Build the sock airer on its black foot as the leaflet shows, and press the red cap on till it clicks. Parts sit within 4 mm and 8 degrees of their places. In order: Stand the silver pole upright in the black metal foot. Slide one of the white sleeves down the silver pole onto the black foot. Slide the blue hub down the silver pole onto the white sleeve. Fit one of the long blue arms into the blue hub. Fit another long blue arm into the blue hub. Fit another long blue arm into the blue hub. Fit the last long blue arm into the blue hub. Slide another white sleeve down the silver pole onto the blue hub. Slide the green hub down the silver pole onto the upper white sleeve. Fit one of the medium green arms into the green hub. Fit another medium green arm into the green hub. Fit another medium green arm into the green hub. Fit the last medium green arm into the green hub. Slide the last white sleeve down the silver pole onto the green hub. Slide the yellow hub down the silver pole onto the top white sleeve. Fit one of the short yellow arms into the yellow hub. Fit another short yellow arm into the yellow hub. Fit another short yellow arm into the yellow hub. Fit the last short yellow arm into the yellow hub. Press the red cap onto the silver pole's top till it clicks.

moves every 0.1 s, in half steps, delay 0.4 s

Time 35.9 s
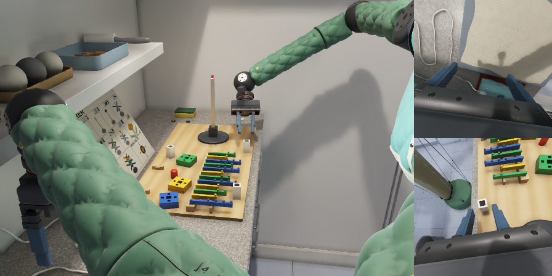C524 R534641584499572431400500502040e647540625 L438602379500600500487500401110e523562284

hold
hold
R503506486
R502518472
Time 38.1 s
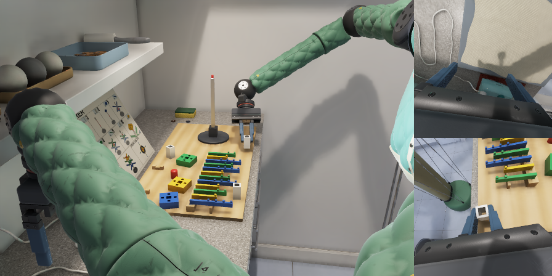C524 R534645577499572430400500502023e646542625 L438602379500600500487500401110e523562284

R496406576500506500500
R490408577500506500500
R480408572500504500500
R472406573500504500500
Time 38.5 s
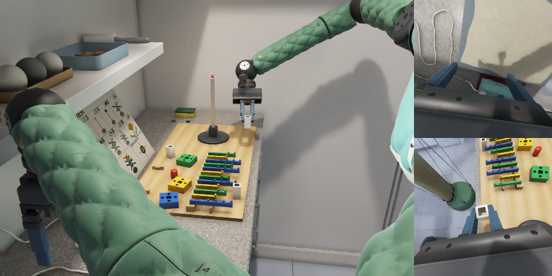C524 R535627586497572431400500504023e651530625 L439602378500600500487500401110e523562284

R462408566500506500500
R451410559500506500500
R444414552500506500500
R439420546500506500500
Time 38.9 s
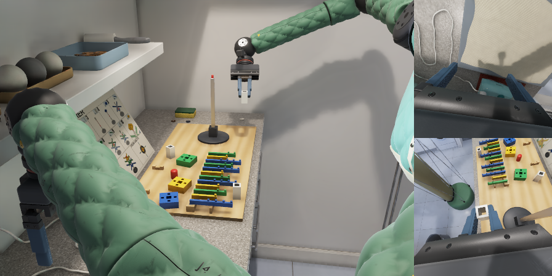C524 R532607603495572431400500508023e654523625 L439602378500600500487500401110e523562284

R443444531500504500500e429574504
R449470515500504500500e435566498
R453482505501504501500
R466496501
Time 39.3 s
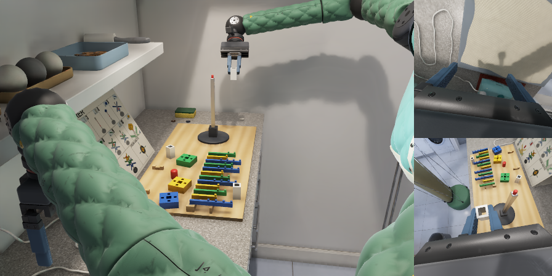C524 R523590616492572431401500512023e649530625 L439602378500600500487500401110e523562284

R480500495
R493502487
hold
hold
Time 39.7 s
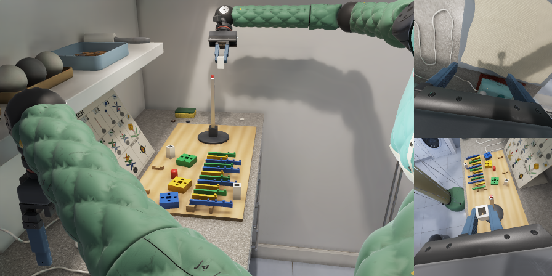C524 R510580622490572431401501515023e639541626 L438602379500600500487500401110e523562284

R503496497
hold
hold
hold
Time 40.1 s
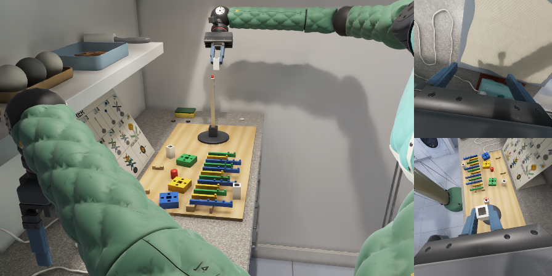C524 R507581621489572431401500516023e636543625 L439602378500600500487500401110e523562284

hold
hold
hold
hold
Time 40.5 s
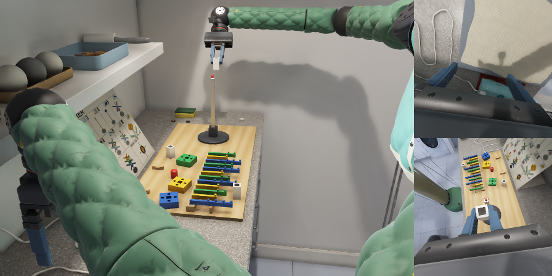C524 R507581621489572431401500516023e636544625 L439602378500600500487500401110e523562284

R504496499
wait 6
R498496484
R494496469
R489496456
R486498451
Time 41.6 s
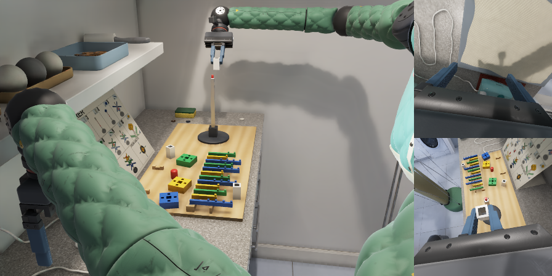C524 R507581621489572431401500516023e636544625 L439602378500600500487500401110e523562284

R487504456
R491512466
R497516480
R501516493
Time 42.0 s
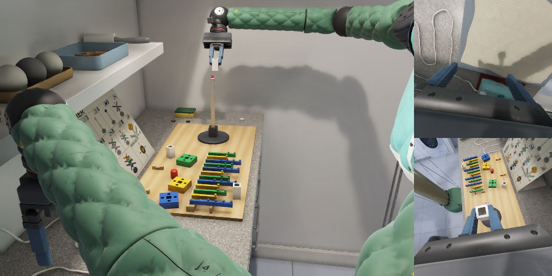C524 R505581616489572432401500516023e636544625 L439602378500600500487500401110e523562284

R503514497
R504510499
R503506497
R503504497
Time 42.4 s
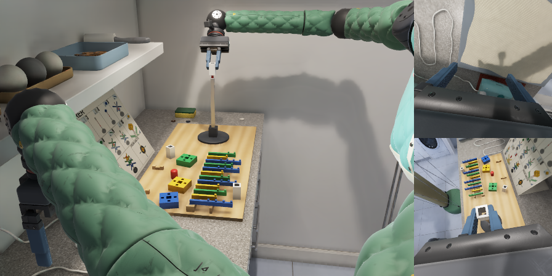C524 R503584609489572431401500516023e634546625 L438602378500600500487500401110e523562284

R503502497
hold
hold
hold
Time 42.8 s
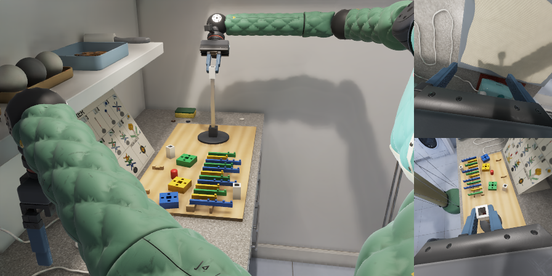C524 R502587609489572431401500516023e634547625 L439602379500600500487500401110e523562284

R503512497
R503532497
R503558497
R503578497500502500500
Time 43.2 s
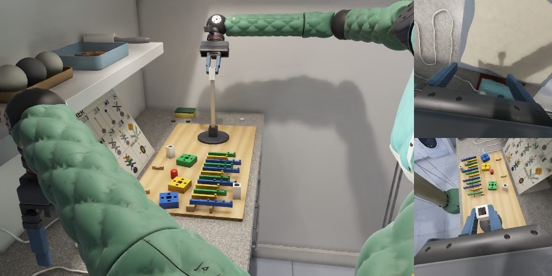C524 R502588609489572431401500516023e634547625 L439602378500600500487500401110e523562284

R503588497
R504592499
R504588499500500500500
R503588497
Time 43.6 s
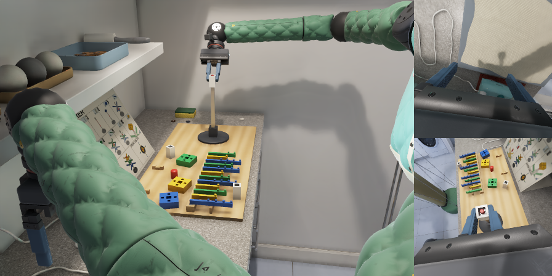C524 R502598609489572431401500516023e634549625 L439602378500600500487500401110e523562284

R501586499
R503582497500500500500e470548488
R503562497e472540489
R503544497e476534491
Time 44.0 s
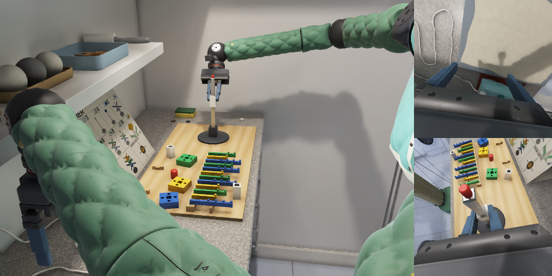C524 R503618609489571431401501516023e633555624 L439602378500600500487500401110e523562284

R504524499
R503512497
R503504497
hold
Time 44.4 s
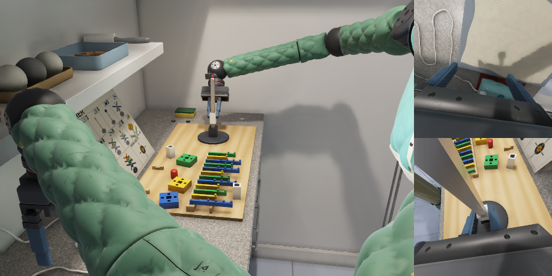C524 R502635609489571431401501516023e630562622 L438602378500600500487500401110e523561284

hold
R503498497500500500513
hold
hold
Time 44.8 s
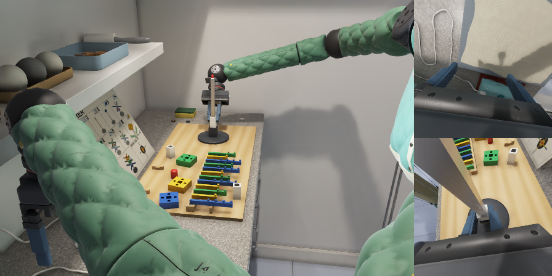C524 R503638609489571431401501516023e629563622 L439602378500600500487500401110e523562284

hold
R503490500
R503480506
R504460510
R504434510
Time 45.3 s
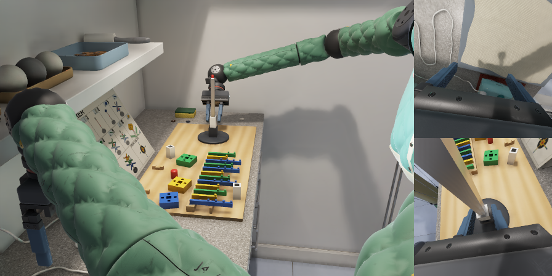C524 R503638609489571431401501516036e629564622 L439602378500600500487500401110e523562284

R506408508
R504390507
R504380501500500500536
R501378493
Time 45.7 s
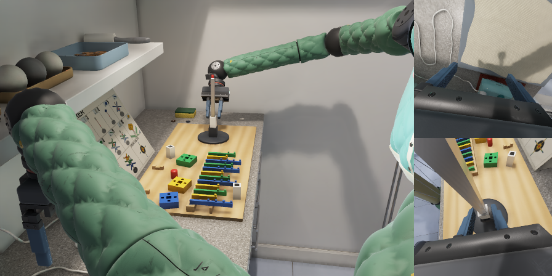C524 R503633611489571431401501516036e630562622 L439602378500600500487500401110e523562284

R498384479500504500500
R494396461500508500500
R491424441500512500500
R487454427500518500500
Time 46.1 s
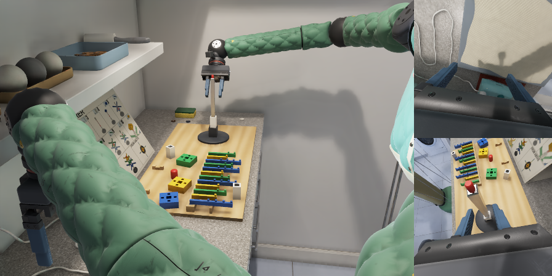C524 R503609612489572431401501516053e633553624 L439602378500600500487500401110e523562284

R484476413501522501500
R480488400503528500500
R477494389503532500500
R477496380503534500500
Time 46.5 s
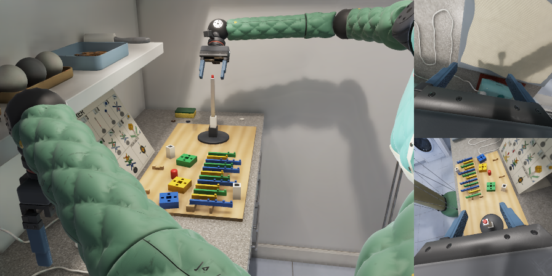C524 R501591603484572432403501524072e636546625 L439602378500600500487500401110e523562284

R475498379501536499500
R475498376501538499500
R475498379503538500500e455538495
R477498377503536500500
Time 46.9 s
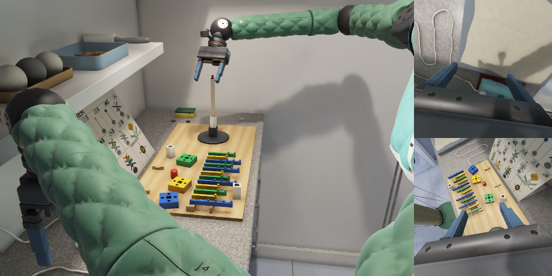C524 R496589581471574439410501544072e639543625 L439602378500600500487500401110e523562284

R477500380501536499500
R478506382501536499500
R478514390501534499500
R480528397501534499500
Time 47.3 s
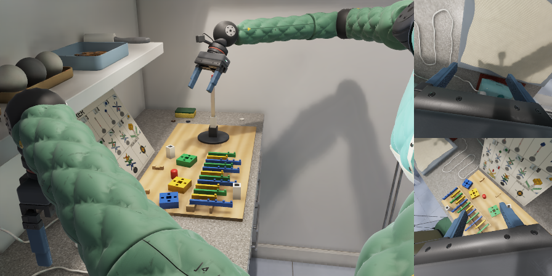C524 R491589555456575451426500567072e635546625 L439602378500600500487500401110e523562284

R483546403501532499500
R484562410501530499500
R486578417501528499500
R487588421501526499500
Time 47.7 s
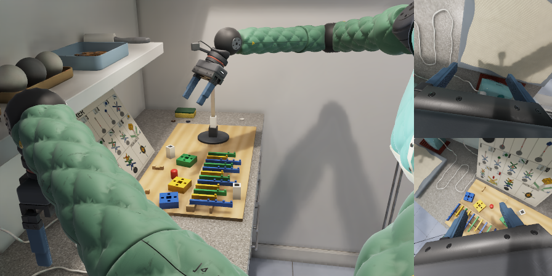C524 R486591533447576463443500582072e621558622 L438602378500600500487500401110e523562284

R489592428501524499500
R490596429500524497500e442594433
R492594436501522499500e452586434
R493596444501518499500e462582436
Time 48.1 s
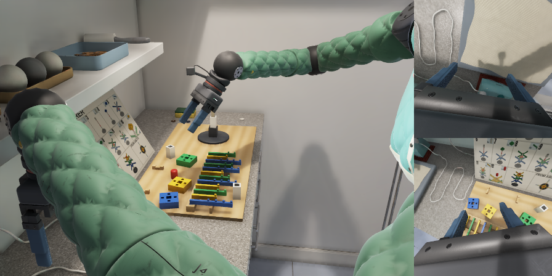C524 R482608511441577478465500594072e605578613 L438602378500600500487500401110e523562284

R495588456501514499500e475570445 L503498500
R497574469500512500500e484556454
R500558480500508500500
R501540490
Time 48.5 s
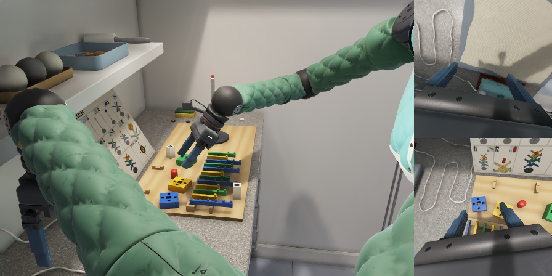C524 R479629496439578488481500598072e594597601 L438602378500600500487500401110e523561284

R501520499
hold
hold
hold
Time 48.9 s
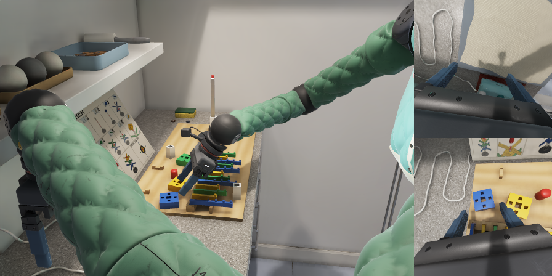C524 R478644490439579493489500599072e592609591 L438602378500600500487500401110e523562284

hold
hold
R501498504
hold
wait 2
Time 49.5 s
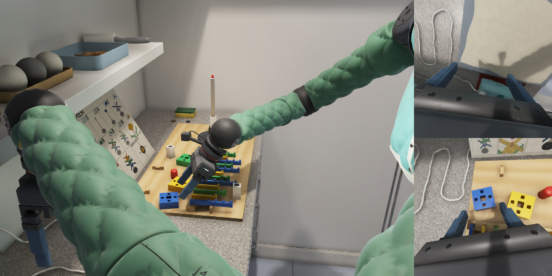C524 R478646490439579493489500599072e592611591 L438602378500600500487500401110e523562284

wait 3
R492506500
R479516499500502500500
R472526498
R473530499
